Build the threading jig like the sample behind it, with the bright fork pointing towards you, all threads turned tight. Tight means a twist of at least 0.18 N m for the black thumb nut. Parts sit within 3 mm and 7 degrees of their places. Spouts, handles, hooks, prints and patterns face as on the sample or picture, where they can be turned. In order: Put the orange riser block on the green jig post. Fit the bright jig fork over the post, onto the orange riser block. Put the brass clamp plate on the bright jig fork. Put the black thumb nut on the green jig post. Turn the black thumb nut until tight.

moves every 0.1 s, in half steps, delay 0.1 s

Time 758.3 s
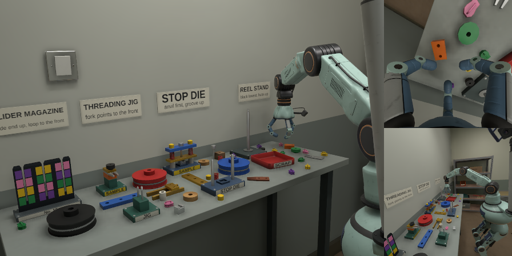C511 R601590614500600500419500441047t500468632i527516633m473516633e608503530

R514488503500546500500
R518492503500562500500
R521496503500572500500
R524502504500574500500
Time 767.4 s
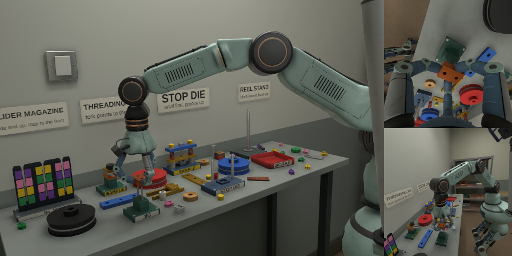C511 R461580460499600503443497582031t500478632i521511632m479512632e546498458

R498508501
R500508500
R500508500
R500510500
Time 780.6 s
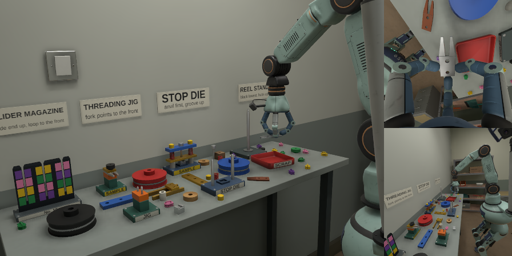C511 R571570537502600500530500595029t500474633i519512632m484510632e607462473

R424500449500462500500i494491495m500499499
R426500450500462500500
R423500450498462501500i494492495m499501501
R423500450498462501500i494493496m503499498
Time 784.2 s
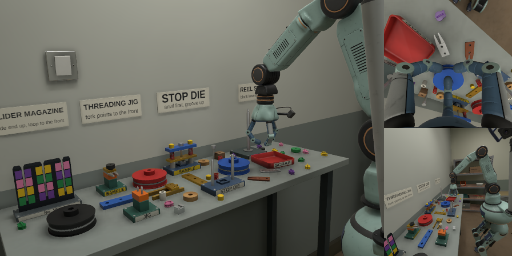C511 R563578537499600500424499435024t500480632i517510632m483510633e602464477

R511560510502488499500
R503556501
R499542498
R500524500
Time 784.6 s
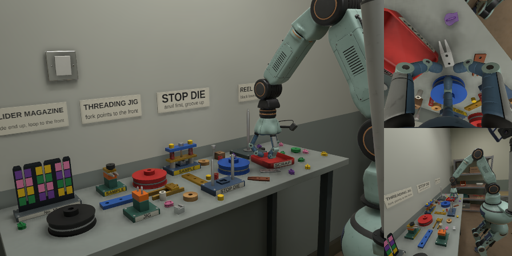C511 R565590539500600500430500429024t500480632i517510632m483510633e598467484

R500510500
hold
hold
R500502500500506500500t500503500i498499500m502499500
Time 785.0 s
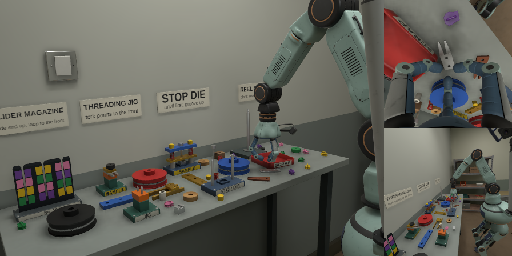C511 R565593539500600500429500429024t500480632i517510632m483510633e597468486

R500506500500514500500t500505500i496498500m504498500
R501512502500524500500t500505500i496498500m504498500
R499514503500530500500t500504500i496497500m504498500
R498516501500534500500t500501500i498499499m502499499
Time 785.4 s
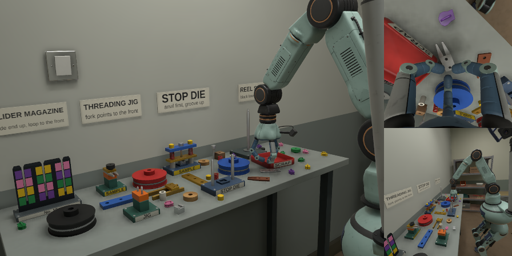C511 R565595539500600500421500439015t500485632i514508633m486508633e596469487

R500516500500534500500t500503498i495497497m505497497
R500516500500534500500t500500499i499499499m501499499
R498516501500534500500t500502499i497498498m503498498
R498516501500532500500t500499501i500500501m500500501
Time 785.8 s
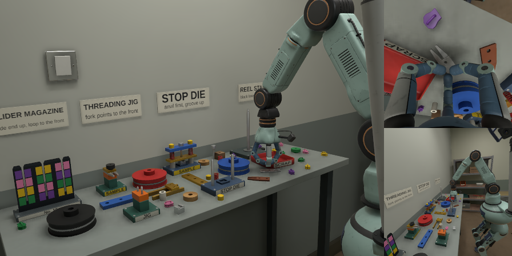C511 R565598539500600500407500462009t500487631i510506631m490506631e595470489

R501514502500530500500t500502500i498499499m502499499
R500512500500524500500t500499501i502501502m498501502
R500512500500514500500t500500501
R500512500500506500500
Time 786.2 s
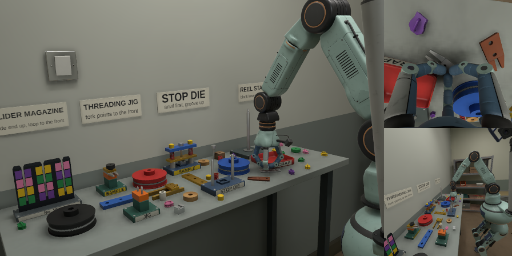C511 R565601539500600500402500481008t500487632i510506631m490506631e594472491

R500510500
R500506500
hold
hold
R502504496
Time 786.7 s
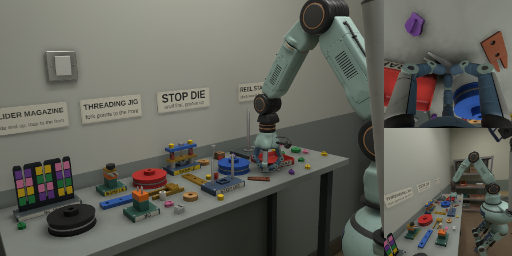C511 R565602539500600500401500483010t500487632i511506632m489506632e593472492

R502504492
R505504485t500499501
R508504479i500500501m500500501
R510504475
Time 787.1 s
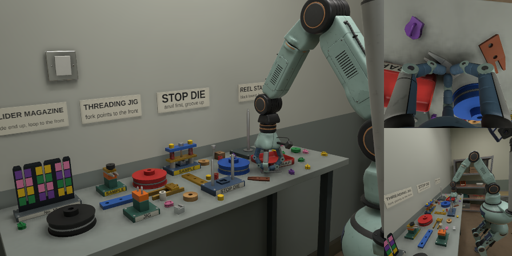C511 R565602538500600500401500483010t500487632i511506632m489506632e593472491

R510504475
R508504476i500501501
R508504476t500499501m499501501
R507504481t500499502m499501502
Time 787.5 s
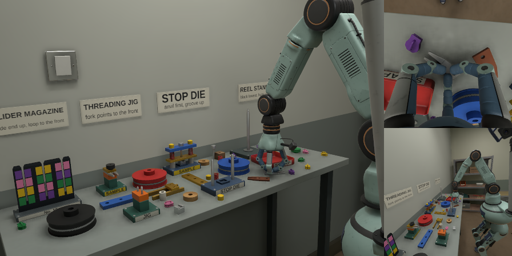C511 R567602533500600500401500483009t500487632i511506632m489506632e595470488

R504504488i501501502
R501504494
hold
hold
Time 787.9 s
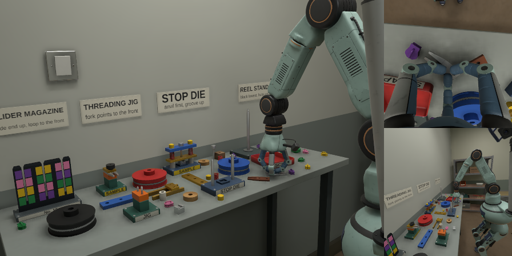C511 R568602530500600500401500483009t500488633i511507633m489506633e595469486

hold
R500498500
R500490500t500492501i507503501m494504501
R500490500500492500500t500481500i517509500m483510500
R499492498500482500500t500484499i514508499m486508499
R499492498500472500500t500491499
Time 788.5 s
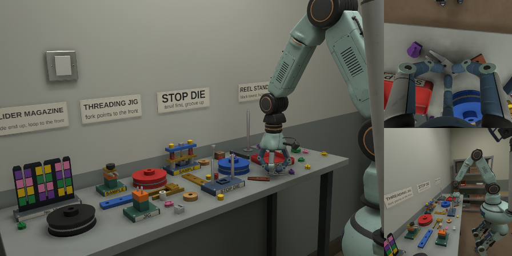C511 R568601530500600500402500480025t500478634i517510634m483510634e596469486

R498492501500466500500i503502499
R498492501500464500500
R497490499500462500500
R497490499500462500500
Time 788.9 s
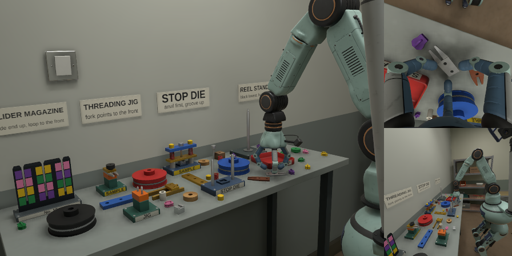C511 R568599530500600500410500457045t500469633i526515633m474515633e597468484

R498490501500462500500
R498492501500464500500
R499492498500464500500
R499492498500462500500
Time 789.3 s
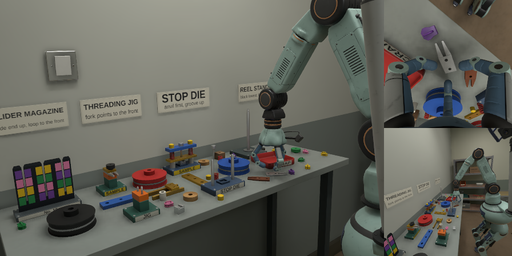C511 R567597530500600500425500433045t500469633i526515632m473515633e598467483

R498490501500464500500
R498492501500470500500
R500496500500478500500
R500498500
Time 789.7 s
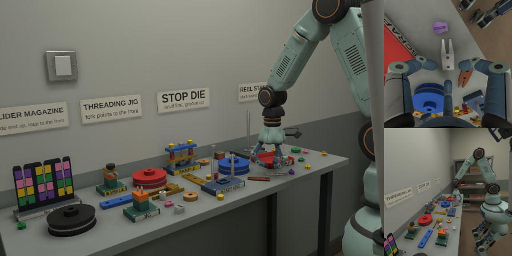C511 R567595530500600500446500416045t500469633i526515632m473515633e598466482

R500498500500496500500
hold
hold
R500510500500502500500
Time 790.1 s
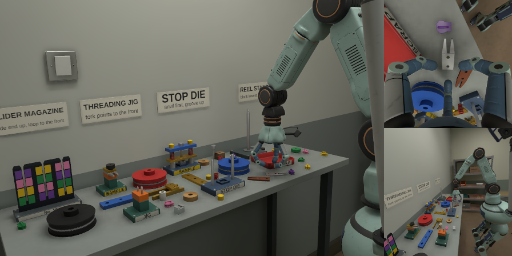C511 R567595530500600500450500413045t500469633i526515632m473515633e598466482

R498522501500504500500
R498528501500504500500
R500530500
R500526500500502500500
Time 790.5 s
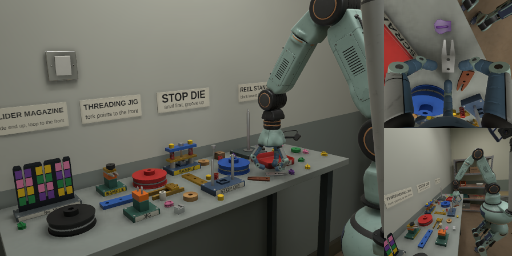C511 R567599530500600500448500414045t500469633i526515632m473515633e597468484

R500522500
R500518500
R500512500
R500508500
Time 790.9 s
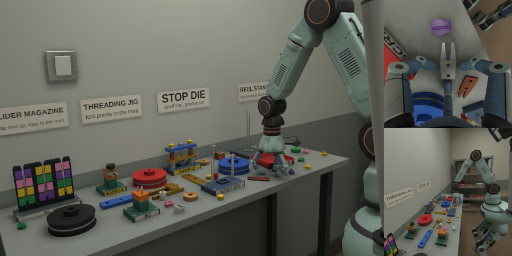C511 R567604530500600500448500415045t500469633i526515632m474515633e594470487

Ri498499499m502498499
Rt500502499i495497498m505497498
Rt500505499i492495497m508495497
R499504498t500506498i492495497m508496497
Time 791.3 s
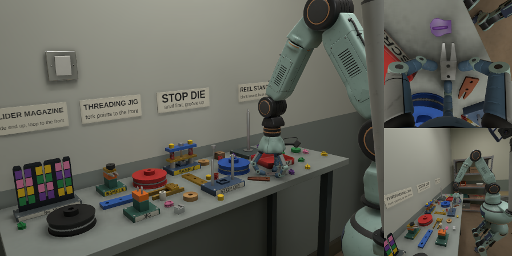C511 R567604530500600500448500415042t500470632i524514631m476514631e594470488

Rt500505499i494496498m506496498
Rt500504499i495497499m504497499
Rt500505499
Ri495496498
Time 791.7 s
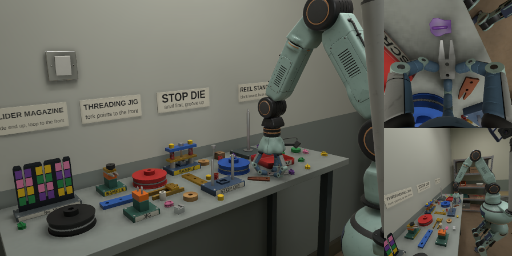C511 R567604530500600500448501415032t500473631i520512630m481511630e594470488

Rm504499499
hold
hold
R500502500
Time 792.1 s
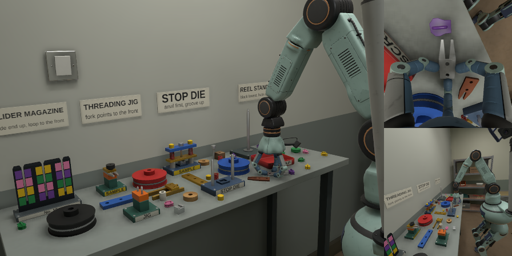C511 R567604530501600500448501415031t500474631i520512631m482511630e594470488

R500500500
hold
R500500500t500503499i496496497m502499500
R500498500t500502499i497496498m501500500
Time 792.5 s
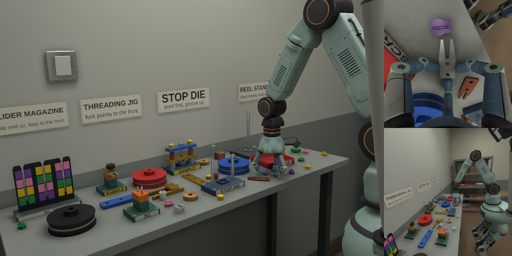C511 R567604530500600500448500415031t500474631i520512631m482511630e594470488

R500496500
hold
R500496500
R500494500
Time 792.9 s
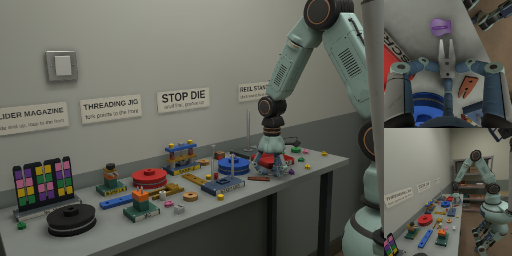C511 R567603530500600500448500415031t500474632i520512631m482511631e594470487

R500490500
R500486500
R500482500
R500488500t500503499i496496497m501499499
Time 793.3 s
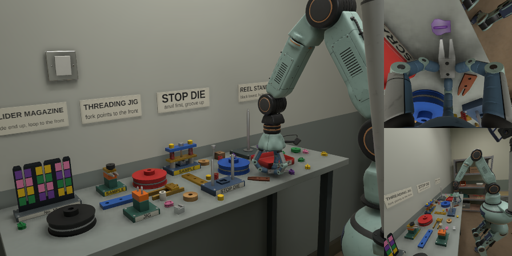C511 R567601530500600500448500415031t500474632i520512631m482511631e595469486

R500496500t500504499i495495497m502498499
Rt500504498i494495496m503498499
hold
R500498500i495495496
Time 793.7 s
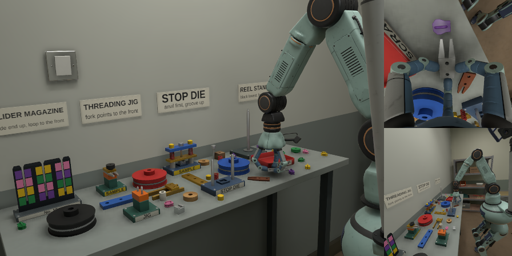C511 R567600530500600500448500415031t500474632i520511631m482510631e596468485

R500488500
R499476498
R495456496
R488438493500502500500
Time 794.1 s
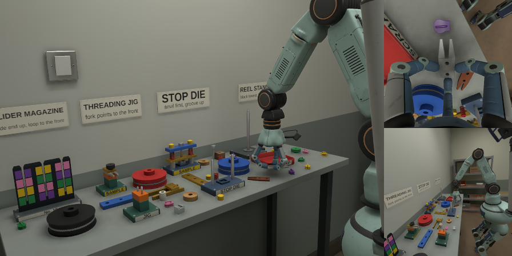C511 R567597530500600500448500415031t500474632i520511631m482510631e597467483

R477426486500506500500
R463424476500510500500
R448434467500514500500
R436448460498516501500
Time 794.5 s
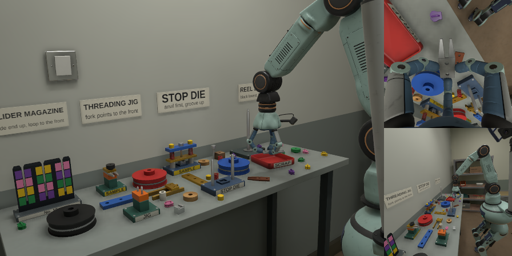C511 R560580526500600501443501418031t500474632i520511631m482510631e602463474

R427462456498518501500
R423474454500518500500
R421484451500518500500t500505497i495494496m502499499
R421492451498520501500
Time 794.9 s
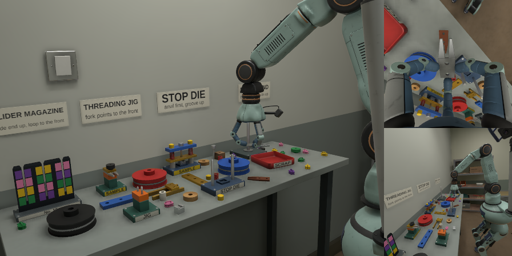C511 R544572516501600501432501426031t500474632i520511631m482510631e602462470

R421498451498520501500
R421502451498520501500
R420504449498520501500
R421504451498520501500
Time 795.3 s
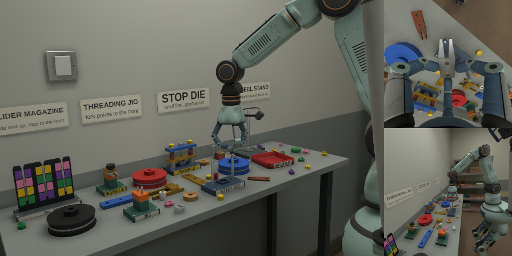C511 R526572505501600501422501438031t500474632i520511631m482510631e594464471

R420506449500520500500
R421506451500520500500
R421504451499520503500m501500500
R421504451499520503500
